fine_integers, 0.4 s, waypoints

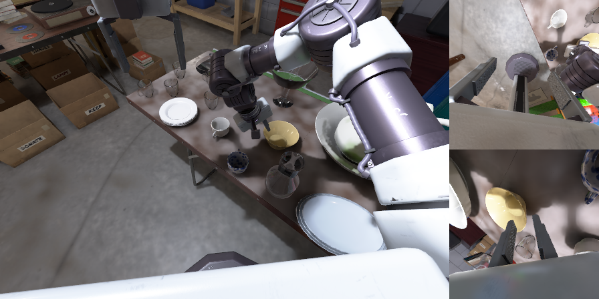R 558 -187 829, 11 -46 -88, -20 86 -47, 32. L 505 100 1136, 0 0 -100, 0 -100 0, 104. Camera 129 -7 1343, 58 -6 -81, -10 -100 0
55803,-18709,82920,-3488,29757,-7441,3200,50508,10036,113552,-31405,15,26,10400

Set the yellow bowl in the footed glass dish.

56489,-21482,77299,-3481,29688,-7432,3200,50516,10041,113542,-31408,13,14,10400
